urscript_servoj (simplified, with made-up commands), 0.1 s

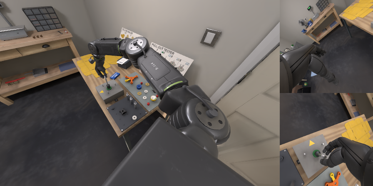R joints 99 28 -118 45 113 -70 -1, 646 -283 173, -44 -11 -89, 87 21 -45, 19, tips 12 24 105, 20 55 105, 6 55 106, -8 34 56, -18 33 50. L joints 136 54 -119 118 84 -68 64, 501 202 342, 0 0 -100, -100 0 0, 81, tips 13 10 103, 18 -89 104, 3 -90 105, -11 -90 102, -24 -88 86. Torso joints 734. Base. Head -48 49. Camera 107 -58 593, 44 -49 -75, -74 -67 0
right: servoj([1.7280, 0.4950, -2.0509, 0.7808, 1.9649, -1.2145, -0.0216])
right: rq_move(194)
right: set_thumb([0.012, 0.024, 0.105])
right: set_index([0.020, 0.055, 0.105])
right: set_middle([0.006, 0.055, 0.106])
right: set_ring([-0.008, 0.034, 0.056])
right: set_little([-0.018, 0.033, 0.050])
left: servoj([2.3815, 0.9427, -2.0853, 2.0649, 1.4717, -1.1904, 1.1179])
left: rq_move(0)
left: set_thumb([0.013, 0.010, 0.103])
left: set_index([0.018, -0.089, 0.104])
left: set_middle([0.003, -0.090, 0.105])
left: set_ring([-0.011, -0.090, 0.102])
left: set_little([-0.024, -0.088, 0.086])
set_torso([0.734])
set_base([0.000, 0.000, 0.0000])
set_head([-0.8383, 0.8466])

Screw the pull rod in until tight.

right: servoj([1.6711, 0.4639, -1.9335, 0.6902, 1.9828, -1.3009, -0.6631])
right: set_thumb([0.012, 0.025, 0.105])
right: set_middle([0.006, 0.056, 0.106])
right: set_ring([-0.008, 0.034, 0.055])
set_base([0.000, 0.000, -0.0001])
set_head([-0.8370, 0.8464])
